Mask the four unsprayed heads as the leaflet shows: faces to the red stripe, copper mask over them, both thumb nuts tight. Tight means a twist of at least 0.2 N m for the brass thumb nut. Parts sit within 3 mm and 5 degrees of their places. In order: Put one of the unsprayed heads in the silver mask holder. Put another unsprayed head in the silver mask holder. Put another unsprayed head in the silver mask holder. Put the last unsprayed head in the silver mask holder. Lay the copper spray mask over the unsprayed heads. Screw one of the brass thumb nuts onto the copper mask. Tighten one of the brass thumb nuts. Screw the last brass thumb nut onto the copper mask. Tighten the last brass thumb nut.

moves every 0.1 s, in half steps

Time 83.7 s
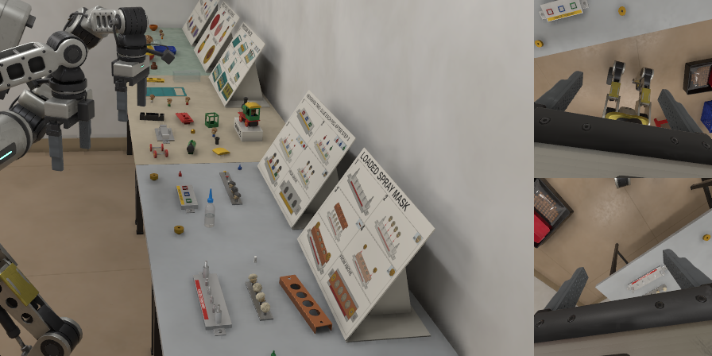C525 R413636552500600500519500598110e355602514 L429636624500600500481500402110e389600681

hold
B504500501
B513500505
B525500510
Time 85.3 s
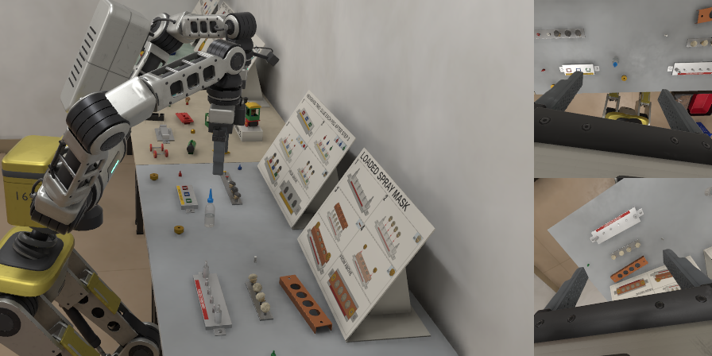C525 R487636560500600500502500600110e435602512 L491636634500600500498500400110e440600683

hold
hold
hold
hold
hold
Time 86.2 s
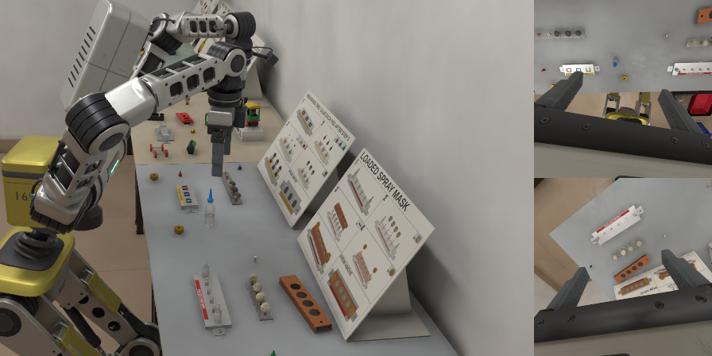C525 R487638559500600500513500599102e435602512 L490636634500600500498500400110e441600683

R521538483500570500500e517520480
R527550478500590500496e517522480
R532556475500602500500e517522480
R533558472500608500496e521528478
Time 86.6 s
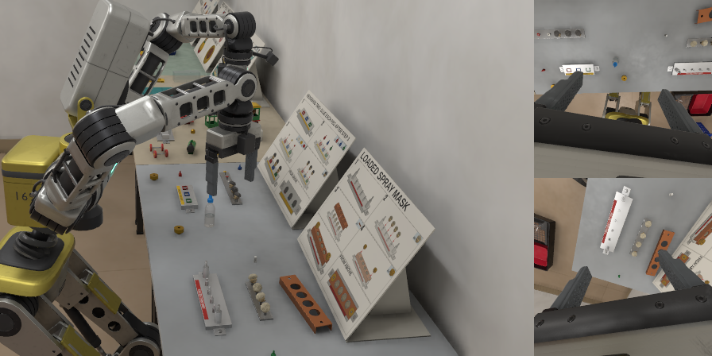C525 R493649554500600500574500567094e439606508 L490636634500600500498500400110e441600683

R533560472500610500500e518524482
R534560474500608500496e517524485
R535558480499608498500e522528487
R535558489499610498496e524524495
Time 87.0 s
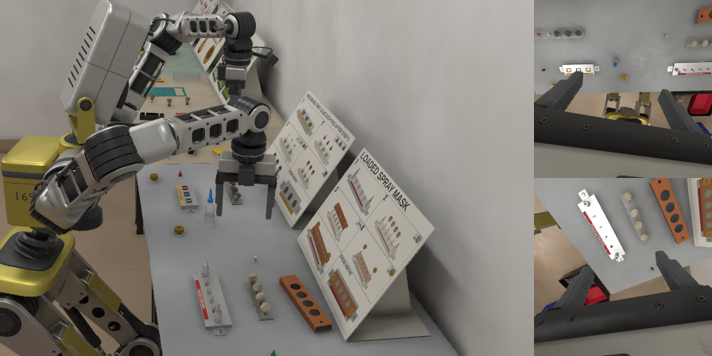C525 R501663549500600500599500490086e444612505 L490636634500600500498500400110e441600683

R532558502500610500500e526520503
R530558512500610500496e532524506
R528558520499608498500e530518512
R519558529499608498496e528514515
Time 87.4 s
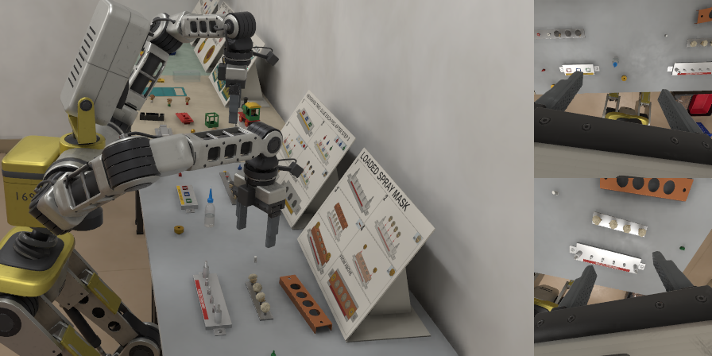C525 R507676552500600500559500419078e451617506 L490636634500600500498500400110e441600683

R509558536500610500500e530518514
R503558541502610499496e527514518
R502558544501610497500e522502527
R502558544499610498496e522494538
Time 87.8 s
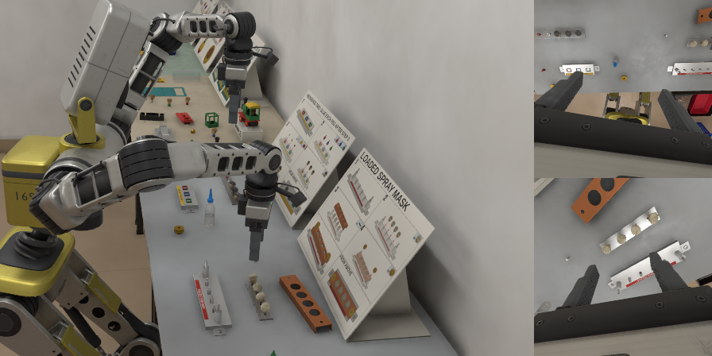C525 R508689561500600500479500402070e457619511 L490636634500600500498500400110e441599683

R501558542500608500500e525502537
R499554538500598500496e529522521
R501546533500584500500e530534510
R500538522502558499496e524532504
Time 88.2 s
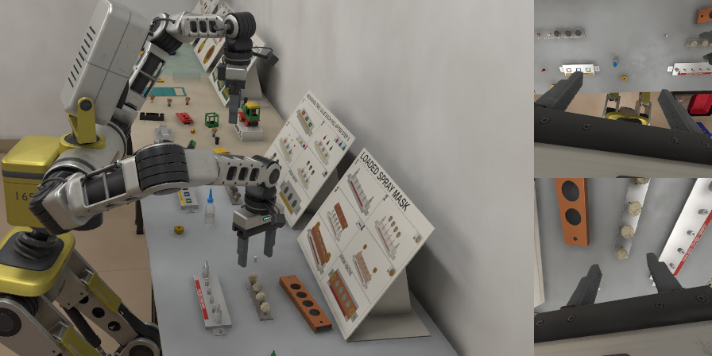C525 R508700569500600500422499438062e463623517 L490636634500600500498500400110e441600683

R502534513502532499500e514522502
R500532504500514500496
R500528500
R500516500500500500496
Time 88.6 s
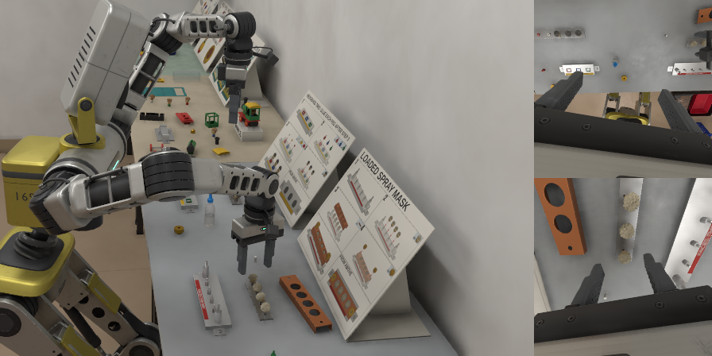C525 R508707570500600500416500446054e465627518 L490636634500600500498500400110e441600683

R500506500
R500500500500500500496
hold
R500500500500500500496
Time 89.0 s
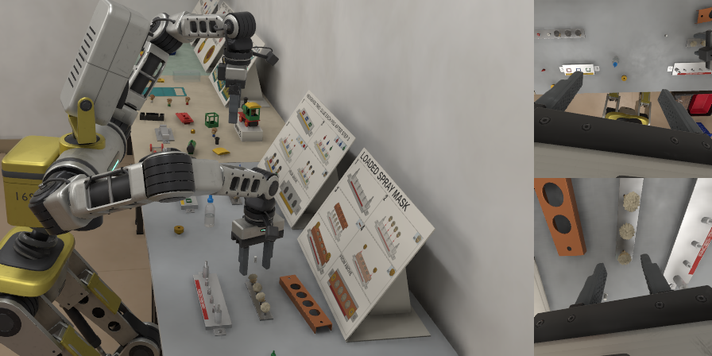C525 R508707570500600500416500446046e466627518 L490636634500600500498500400110e441600683

hold
R500500500500498500496
hold
R500500500500500500496
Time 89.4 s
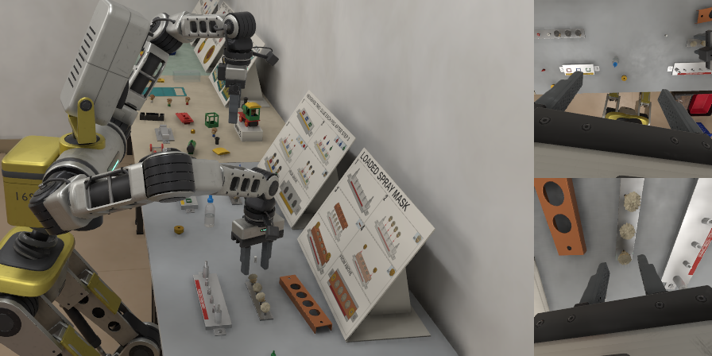C525 R508707570500600500416500445038e466627518 L490636634500600500498500400110e441600683

hold
R500500500500500500496
hold
R500500500500500500496
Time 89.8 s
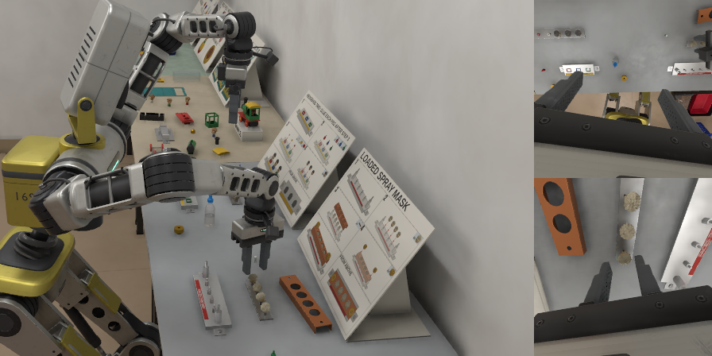C525 R508707570500600500416500445030e466627518 L490636634500600500498500400110e441600683

hold
R500500500500500500497
R499502498
R496506497
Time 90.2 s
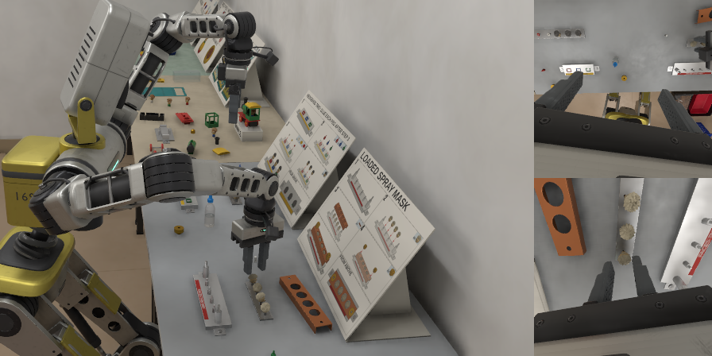C525 R508707570500600500416500445027e466627518 L490636634500600500498500400110e441600683

R496514497
R497522499
R500524500
R500518500
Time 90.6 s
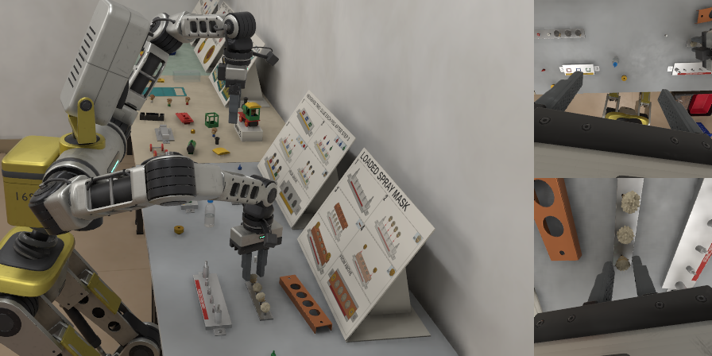C525 R508712570500600500416500445027e466629517 L490636634500600500498500400110e441600683

R500510500
hold
hold
R500500500500500500496
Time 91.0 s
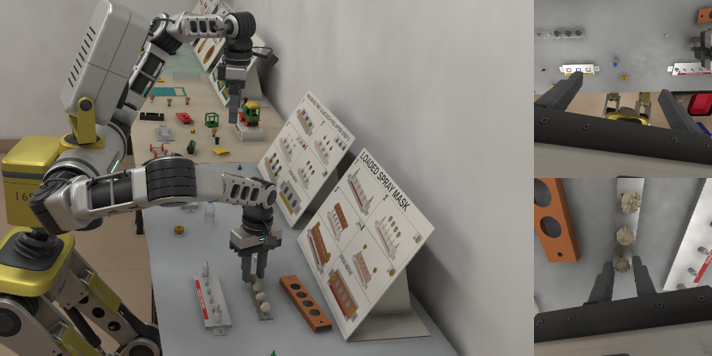C525 R508712570500600500416500445025e467629518 L490636634500600500498500400110e441600683

hold
R500500500500500500496
hold
R500500500502500499496
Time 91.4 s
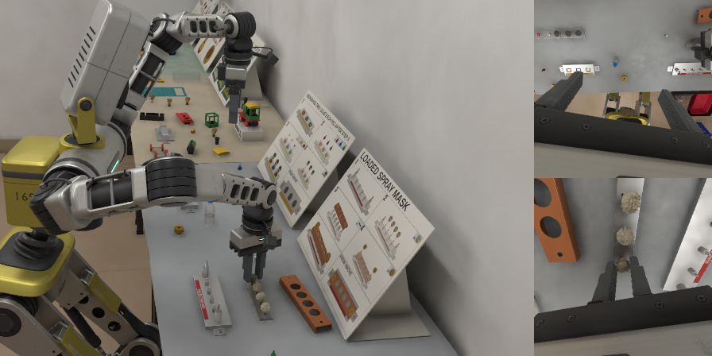C525 R508712570500600500416500445020e467629518 L490636634500600500498500400110e441600683

hold
R500500500500500500496
hold
hold
R500492500
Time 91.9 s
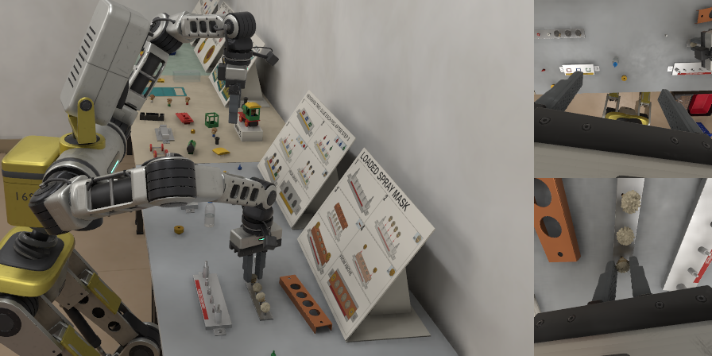C525 R508712570500600500416500445020e467629517 L490636634500600500498500400110e441600683

R500480500
R500460500
R500444500500494500500
R497446499500476500500
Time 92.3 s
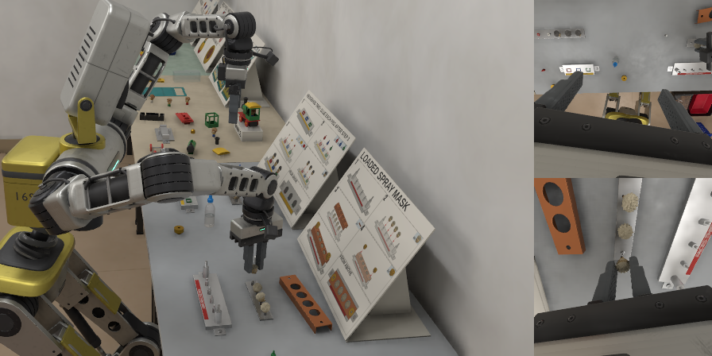C525 R508704570500600500417500444020e465626516 L490636634500600500498500400110e441600683

R490462498500456500500
R485480496500428500500
R482494496498406501500
R479502495498396501500e497512481
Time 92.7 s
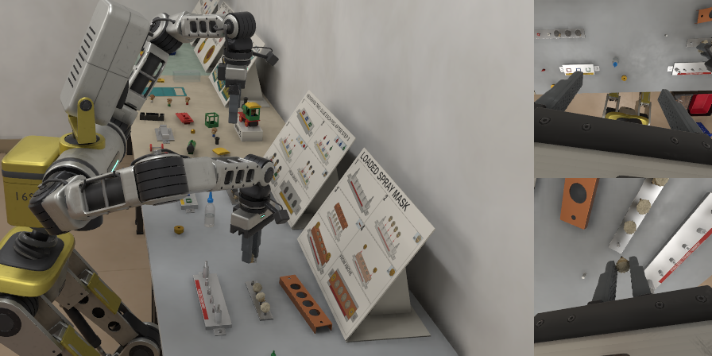C525 R505699569500600500456500410020e463627513 L490636634500600500498500400110e441600683

R478502496500392500500e495512480
R478500496500392500500e495516478
R478500496500392500500e495518478
R479500495500390500500e496518479
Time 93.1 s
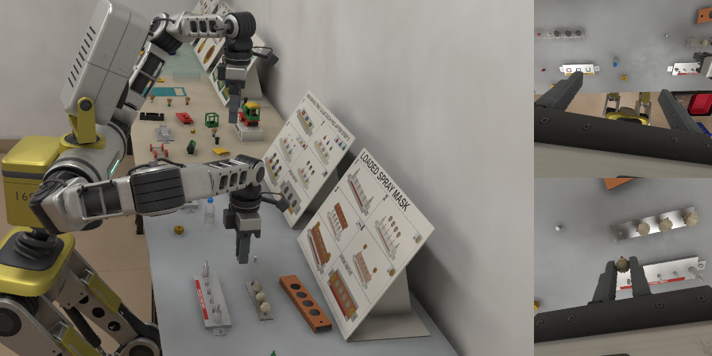C525 R500699568500600500537500407020e462630508 L490636634500600500498500400110e441600683

R478502496501390502500e495516482
R478500496501392502500
R478500496500392500500
R479500495500390500500
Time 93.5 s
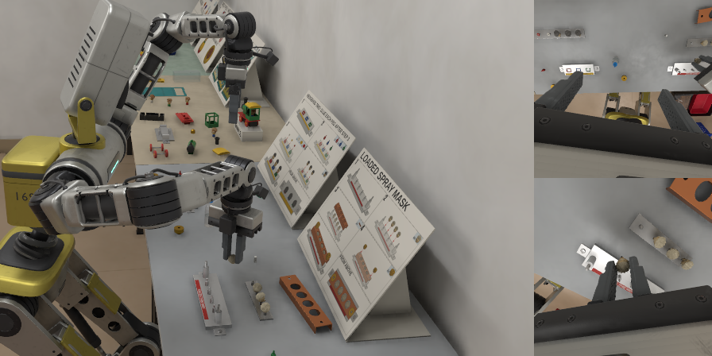C525 R495699567500600500594500465020e461634504 L490636634500600500498500400110e441600683

R479500495500390500500e495512485
R478500496500392500500e494510487
R478500496500392500500e494510487
R478500496500390500500
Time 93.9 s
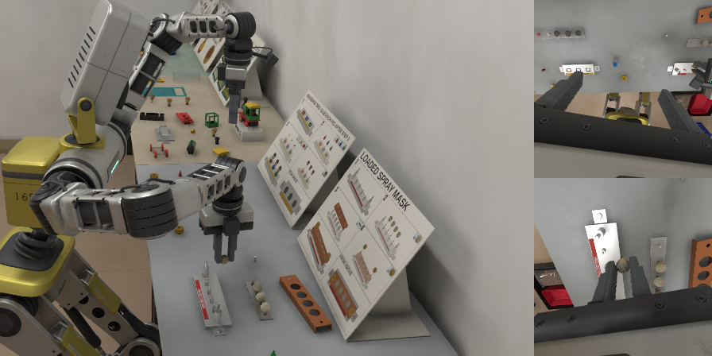C525 R490699566500600500589500546020e460637501 L490636634500600500498500400110e441600683

R478500496500390500500
R479500495498390501500
R479500495498392501500e496510491
R480500496500398500500e495510489
